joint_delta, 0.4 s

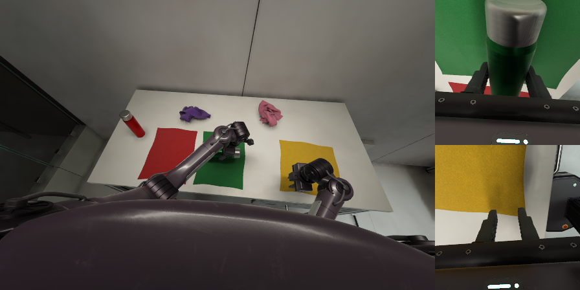R joints -9 -10 36 107 -67 -89 -60, 351 -323 943, 9 0 -100, -100 0 -9, 32. L joints 23 -4 -39 70 -25 -102 -26, 470 14 958, 3 31 -95, -100 -2 -4, 55. Torso joints 946. Base. Head 5 60. Camera 121 4 1640, 50 4 -87, 9 -100 0

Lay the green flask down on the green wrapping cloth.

R500499500500500500500500 L529490465401505554495493 B500500500 E501500
